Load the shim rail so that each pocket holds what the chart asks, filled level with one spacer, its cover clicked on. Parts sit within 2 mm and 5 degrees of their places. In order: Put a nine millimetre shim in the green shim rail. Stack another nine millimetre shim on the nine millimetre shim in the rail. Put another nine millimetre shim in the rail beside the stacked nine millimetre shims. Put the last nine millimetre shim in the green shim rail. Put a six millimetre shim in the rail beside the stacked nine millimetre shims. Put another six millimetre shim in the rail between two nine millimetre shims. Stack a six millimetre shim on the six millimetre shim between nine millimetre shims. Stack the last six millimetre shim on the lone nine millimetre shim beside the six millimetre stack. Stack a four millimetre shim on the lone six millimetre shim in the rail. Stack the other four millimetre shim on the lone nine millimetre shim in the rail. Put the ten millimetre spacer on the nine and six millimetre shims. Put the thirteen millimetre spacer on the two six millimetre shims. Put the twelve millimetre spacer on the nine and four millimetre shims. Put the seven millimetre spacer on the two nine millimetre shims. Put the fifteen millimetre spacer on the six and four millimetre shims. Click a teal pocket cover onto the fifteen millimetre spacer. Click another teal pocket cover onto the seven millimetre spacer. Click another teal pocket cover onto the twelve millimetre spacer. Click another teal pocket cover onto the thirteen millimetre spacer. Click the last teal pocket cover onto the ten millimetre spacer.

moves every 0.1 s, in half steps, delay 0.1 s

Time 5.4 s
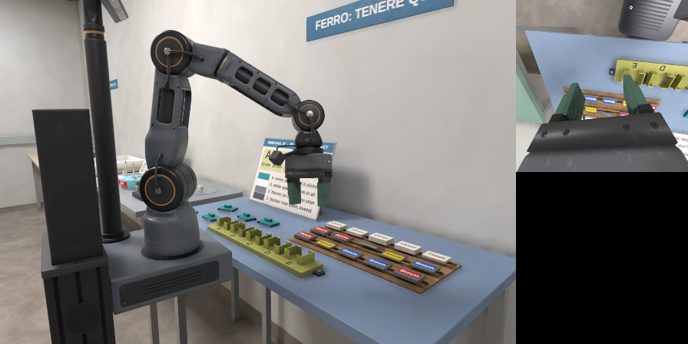C509 R528550441500598480418512556055e454463458

R508528553485466503500
R508526553485466503500
R508524553485466503500
R511526552485466503500
R511526552485466503500
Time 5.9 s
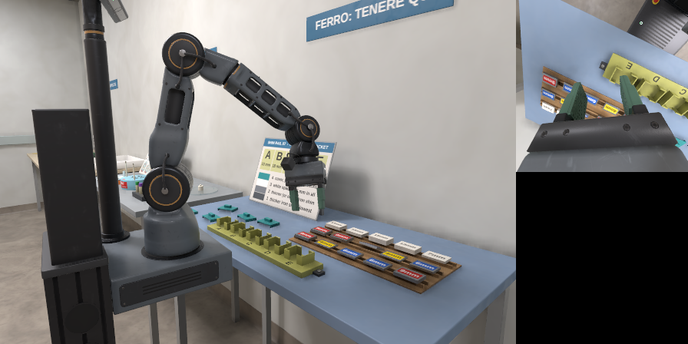C509 R530557455506594467405515525054e459464462

R508526553483466502500
R508524553483466502500
R508524553485466503500
R510526556485466503500
R509528558485466503500
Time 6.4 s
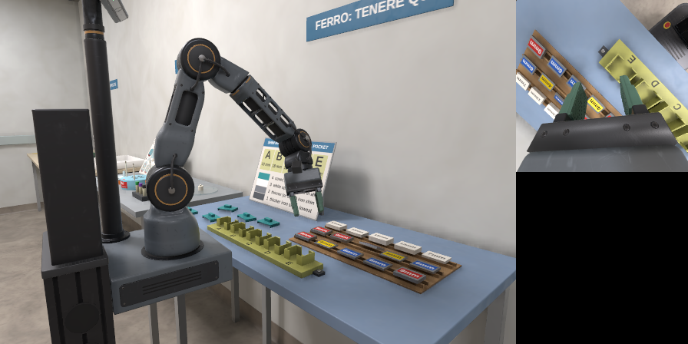C509 R533564469516588456401514492054e466466469

R509528559485466503500
R509528561485466503500
R510532564485466503500
R511534568485466503500
R510538574485466503500
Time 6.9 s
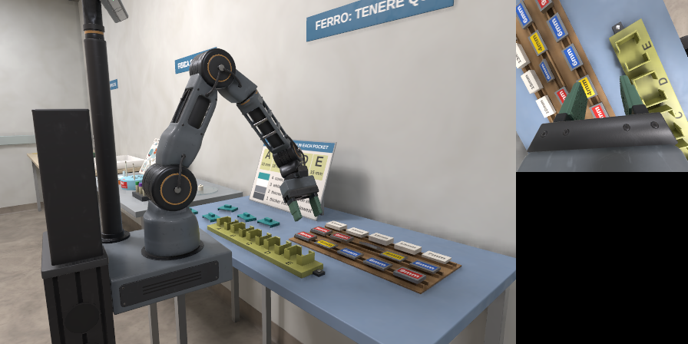C509 R535572486529582450409508460054e473471480

R507542576485468503500
R508542565487474501500
R507540549491480502500
R504532530
R501522515500496500500
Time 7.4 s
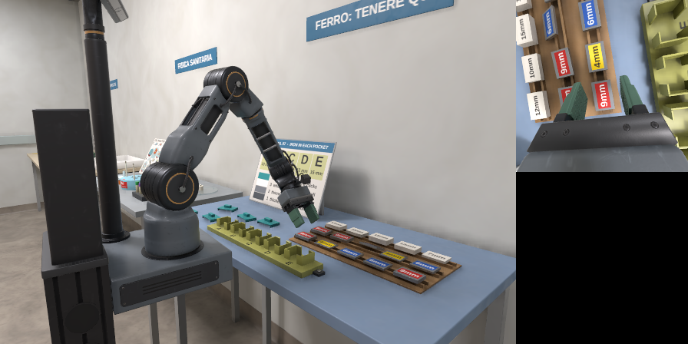C509 R537582502539577449421500439054e479479493

hold
hold
hold
hold
hold
R501512494
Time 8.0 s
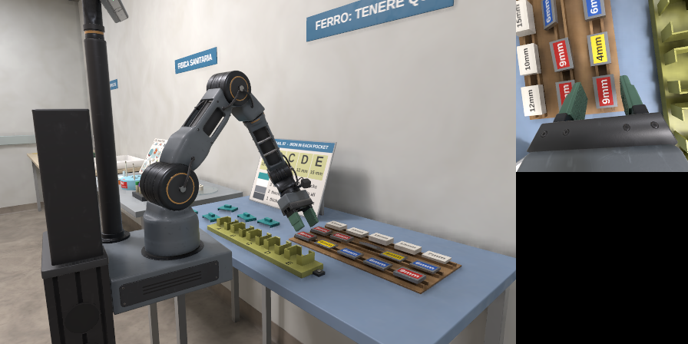C509 R537584503540577450421500438054e480480493

R504522491500502500492
R504524493
R500516498
R500510500
R500504500
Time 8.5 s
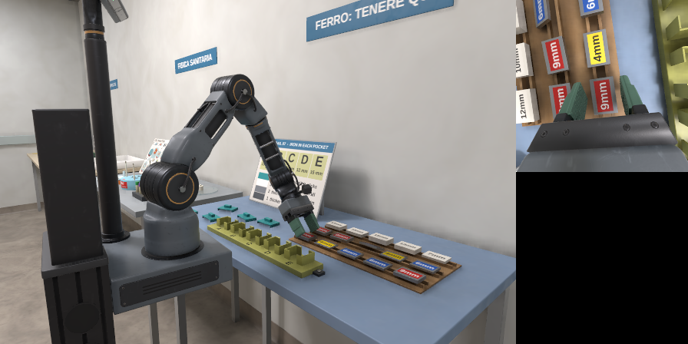C509 R538589502539577449421500439046e482482495

hold
R500498500500500500482
hold
hold
hold
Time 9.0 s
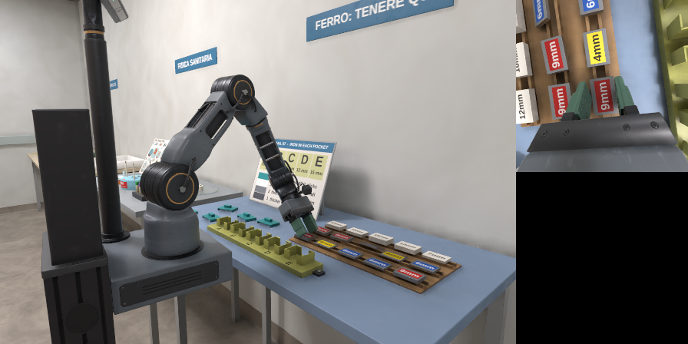C509 R538589502539577449421500439040e482482495

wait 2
R498482500
R491464502
R465450508
R435448514
R409462520
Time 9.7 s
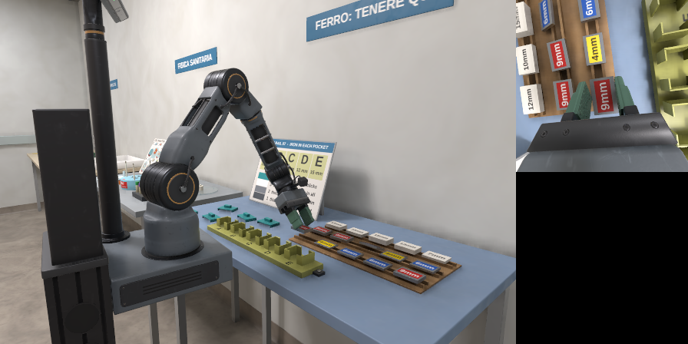C509 R531580504539577449421500439040e475476491

R396482523
R392496523
R390500522
R392500523
R401502522
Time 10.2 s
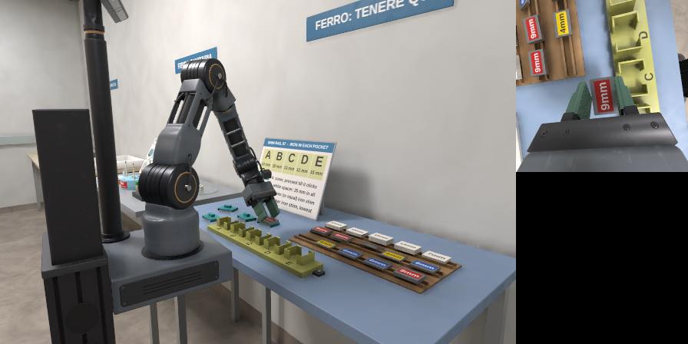C509 R503578510540577449421501439040e460471492

R416504518
R436508512
R457510509
R474510504
hold
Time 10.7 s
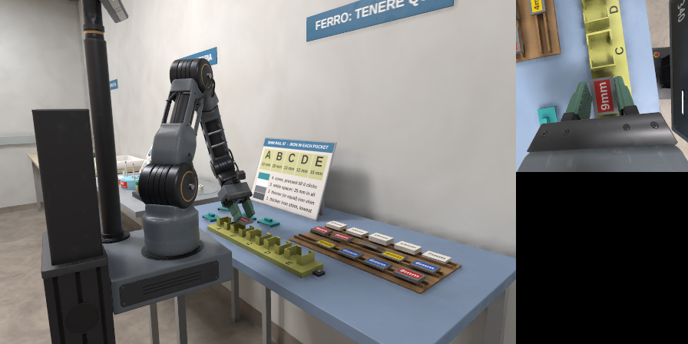C509 R487580513539577449421500439040e454471494

hold
R500500500
hold
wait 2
R500508500
R500516500
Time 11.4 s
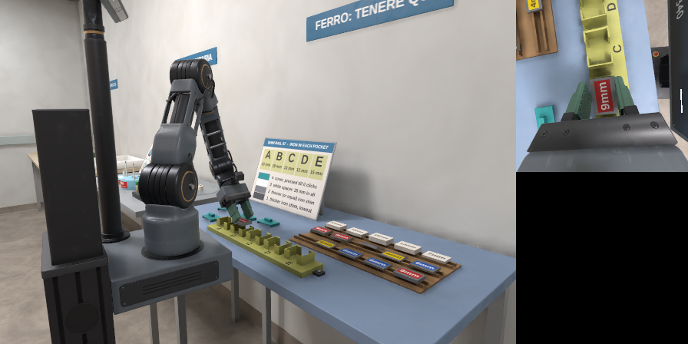C509 R487581513539577449421500439040e454471495

R500522500
R500524498
R500524500
R500520500
hold
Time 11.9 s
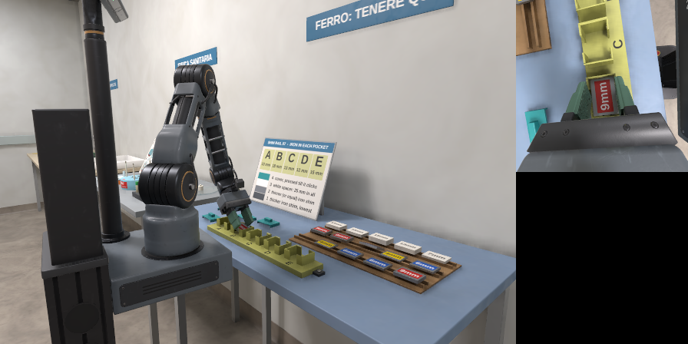C509 R487587513539577449421500439040e456474500

hold
R500500500
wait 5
R500500500500500500510
hold
hold
hold
hold
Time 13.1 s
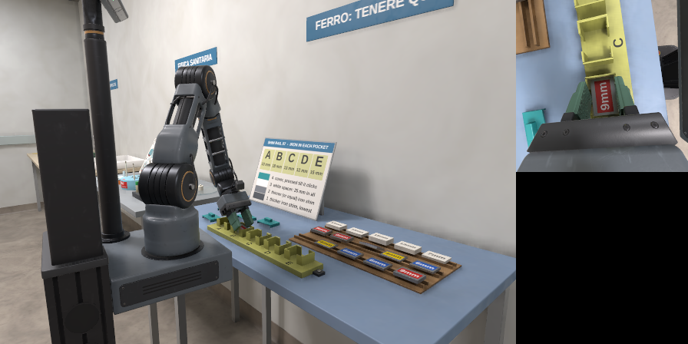C509 R487587513539577449421500439046e456475500

hold
R500492500
R500476500
R515468499500500500505
R543470500500498500500
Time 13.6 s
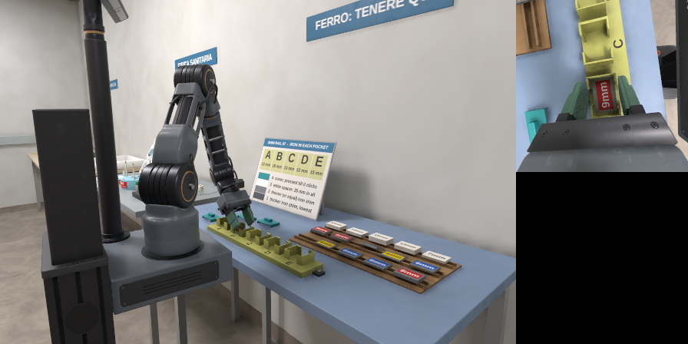C509 R487584513539577449421500439050e455473497

R576480501500496500500
R598490500500496500500
R611496499498494500500
R615498500500492498500
R615500500500490498500
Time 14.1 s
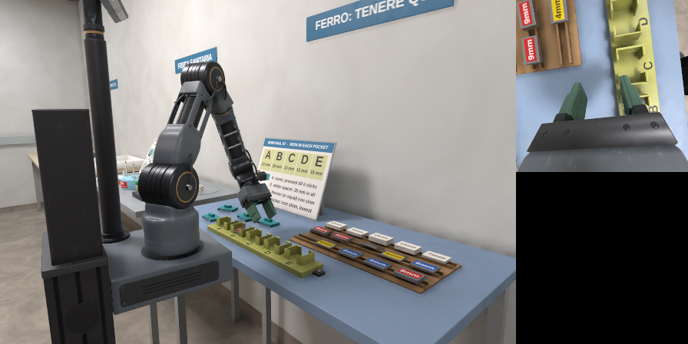C509 R511580513541577450423499436055e466474495

R617500500500490498500
R615502500500492500500
R611504501500492500500
R597506500500492498500
R580512500
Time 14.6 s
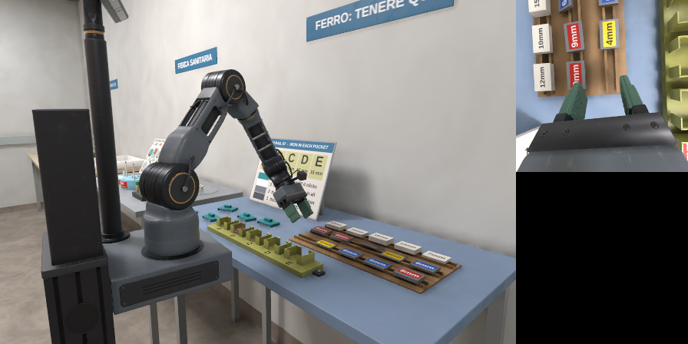C509 R540580513544577454428499431055e480481495

R555516500
R533518501
R514512501500498500500
R504506501
hold
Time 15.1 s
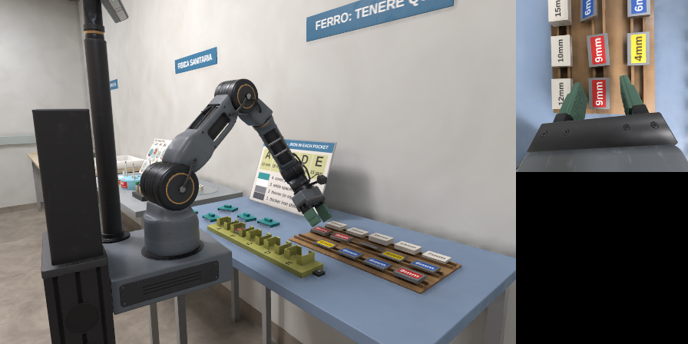C509 R551584513545577454429500430055e485485496

hold
hold
hold
R505504503500508500500
R511512507500516500500
R511520507500518500500
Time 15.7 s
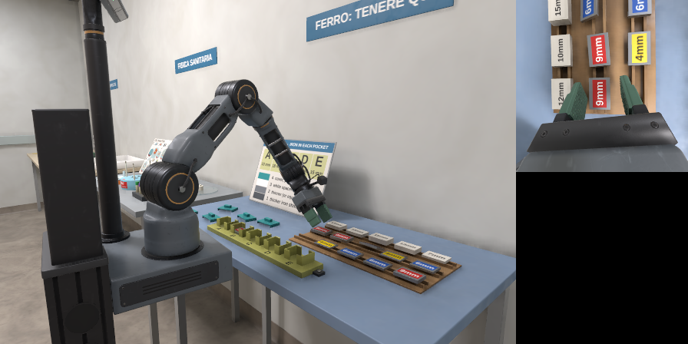C509 R552585513543577453426500432055e486487498

R506524501500514500492
R500518498500508500500
R500512500
hold
hold
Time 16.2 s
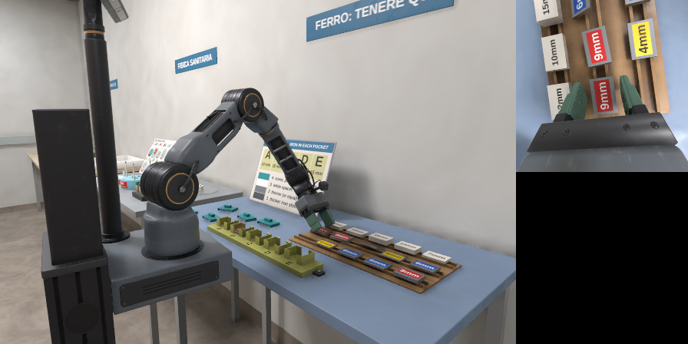C509 R553589514539577449421500439047e489491500

R500500500500500498482
hold
hold
hold
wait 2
R498484500
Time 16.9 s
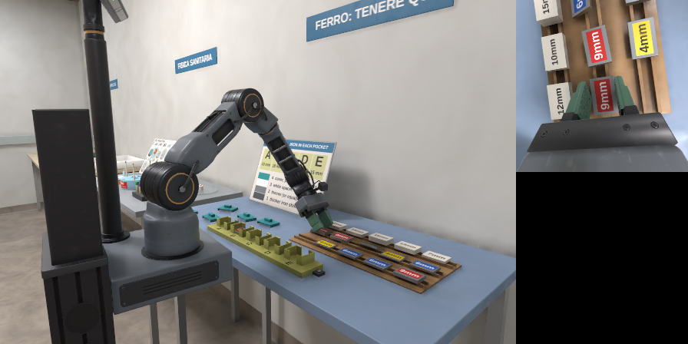C509 R553589514540577449421501439040e489491500

R492466500
R461452499
R428450500
R403464501
R391482500
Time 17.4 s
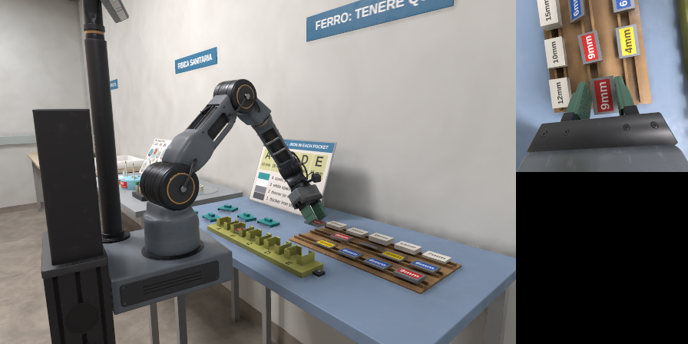C509 R542580514540577450421501439040e479481496

R387496499
R385498498500502502500
R385500498
R385500498
R389500499
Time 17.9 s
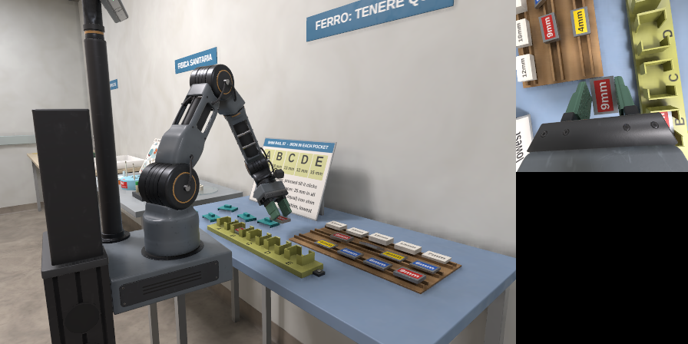C509 R512579514540577449421501439040e464473495

R396502499
R412504498
R431506498
R457508498
R476510499
